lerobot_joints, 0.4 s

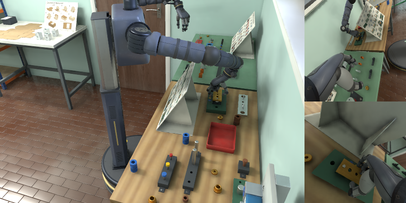R joints 79 18 -111 58 118 -83 -124, 519 -141 850, 8 -12 -99, -93 35 -12, 34, tips 16 13 111, 15 81 111, 6 43 73, -10 40 64, -22 40 57. L joints 103 90 -98 103 123 -75 -60, 418 400 1093, 0 0 -100, -33 94 0, 57, tips 15 -11 124, 24 -82 125, 6 -83 126, -10 -40 66, -21 -40 59. Torso joints 759. Base. Camera -6 -1329 1672, 9 82 -56, 99 -13 -4
{"right_j1.pos": 78.7, "right_j2.pos": 17.9, "right_j3.pos": -111.0, "right_j4.pos": 57.8, "right_j5.pos": 118.4, "right_j6.pos": -83.3, "right_j7.pos": -123.9, "right_grip.pos": 35, "right_thumb_x.pos": 15.6, "right_thumb_y.pos": 13.3, "right_thumb_z.pos": 110.6, "right_index_x.pos": 15.0, "right_index_y.pos": 80.6, "right_index_z.pos": 111.3, "right_middle_x.pos": 6.5, "right_middle_y.pos": 43.3, "right_middle_z.pos": 73.1, "right_ring_x.pos": -9.9, "right_ring_y.pos": 39.8, "right_ring_z.pos": 64.2, "right_little_x.pos": -22.2, "right_little_y.pos": 40.3, "right_little_z.pos": 57.1, "left_j1.pos": 103.0, "left_j2.pos": 89.7, "left_j3.pos": -98.1, "left_j4.pos": 102.9, "left_j5.pos": 122.9, "left_j6.pos": -75.1, "left_j7.pos": -60.4, "left_grip.pos": 59, "left_thumb_x.pos": 15.3, "left_thumb_y.pos": -10.8, "left_thumb_z.pos": 124.5, "left_index_x.pos": 23.7, "left_index_y.pos": -82.2, "left_index_z.pos": 125.3, "left_middle_x.pos": 6.3, "left_middle_y.pos": -82.6, "left_middle_z.pos": 125.5, "left_ring_x.pos": -9.7, "left_ring_y.pos": -40.1, "left_ring_z.pos": 65.8, "left_little_x.pos": -21.1, "left_little_y.pos": -39.6, "left_little_z.pos": 59.2, "t1.pos": 759.4, "forward.pos": 0.0, "left.pos": 0.0, "turn_left.pos": 0.0}

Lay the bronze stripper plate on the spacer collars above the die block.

{"right_j1.pos": 80.0, "right_j2.pos": 17.9, "right_j3.pos": -112.6, "right_j4.pos": 58.4, "right_j5.pos": 120.0, "right_j6.pos": -82.8, "right_j7.pos": -123.9, "right_grip.pos": 35, "right_thumb_x.pos": 15.6, "right_thumb_y.pos": 13.2, "right_thumb_z.pos": 110.6, "right_index_x.pos": 15.0, "right_index_y.pos": 81.0, "right_index_z.pos": 112.3, "right_middle_x.pos": 6.5, "right_middle_y.pos": 43.1, "right_middle_z.pos": 74.4, "right_ring_x.pos": -9.8, "right_ring_y.pos": 39.8, "right_ring_z.pos": 65.7, "right_little_x.pos": -21.0, "right_little_y.pos": 39.9, "right_little_z.pos": 58.9, "left_j1.pos": 103.0, "left_j2.pos": 89.7, "left_j3.pos": -98.0, "left_j4.pos": 102.9, "left_j5.pos": 122.9, "left_j6.pos": -75.1, "left_j7.pos": -60.3, "left_grip.pos": 59, "left_thumb_x.pos": 15.3, "left_thumb_y.pos": -11.1, "left_thumb_z.pos": 124.5, "left_index_x.pos": 23.7, "left_index_y.pos": -82.4, "left_index_z.pos": 125.3, "left_middle_x.pos": 6.2, "left_middle_y.pos": -82.9, "left_middle_z.pos": 125.5, "left_ring_x.pos": -9.8, "left_ring_y.pos": -40.2, "left_ring_z.pos": 65.4, "left_little_x.pos": -20.9, "left_little_y.pos": -39.6, "left_little_z.pos": 59.3, "t1.pos": 758.9, "forward.pos": 0.0, "left.pos": 0.0, "turn_left.pos": 0.0}
